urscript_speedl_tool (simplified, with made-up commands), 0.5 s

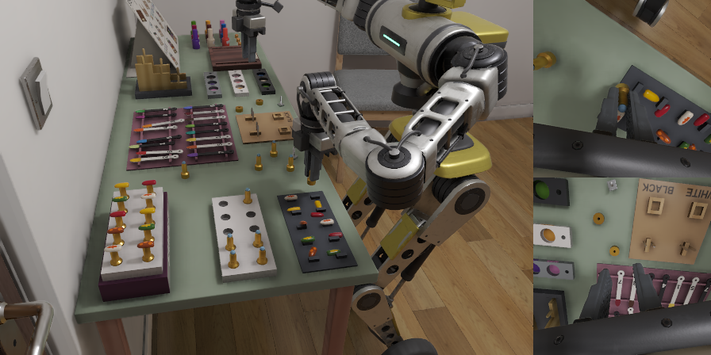R -48 454 1263, -1 100 0, 49 0 -87, 27. L 108 577 844, 1 100 0, 49 -1 -87, 11. Base. Camera 636, 0 57 82, 100 -1 0

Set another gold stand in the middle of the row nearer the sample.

right: speedl(in_tool([0.000, 0.000, 0.000, 0.00, 0.00, 0.00]), a=5)
right: rq_move(192)
left: speedl(in_tool([-0.237, 0.046, -0.013, 0.00, 0.00, 0.00]), a=5)
left: rq_move(254)
set_base([0.000, 0.000, 0.000])
